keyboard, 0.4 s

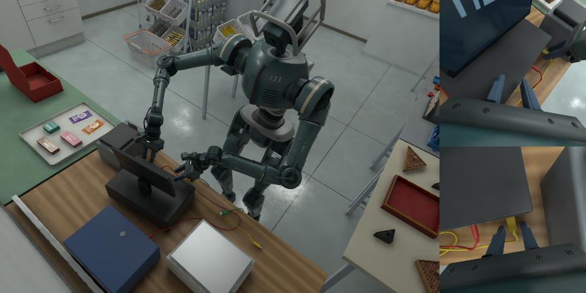R -233 1024 830, -18 94 -29, -87 -2 49, 32. L -85 959 700, -70 72 4, 4 -1 100, 34. Base. Camera 1080, 7 74 67, 99 -10 0

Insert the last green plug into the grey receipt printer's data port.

R> d19 r51 s3 k7 q7 j3 L> d90 f12 s33 i1 q8 l3
